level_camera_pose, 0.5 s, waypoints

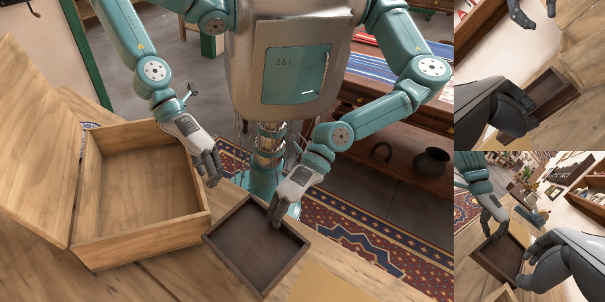R -43 432 361, 15 97 -18, 62 -23 -75, 28, tips 15 25 124, 21 69 125, 4 68 125. L 115 545 326, -22 94 -26, 61 34 72, 5, tips 13 -37 123, 23 -56 126, 4 -58 126. Camera 661, 0 71 71, 100 0 0
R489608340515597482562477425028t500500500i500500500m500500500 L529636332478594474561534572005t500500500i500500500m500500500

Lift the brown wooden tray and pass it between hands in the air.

R497604334522595476565468432028t500499500i500500501 L527620331473593475567537564000t508474489i497520490m500513493
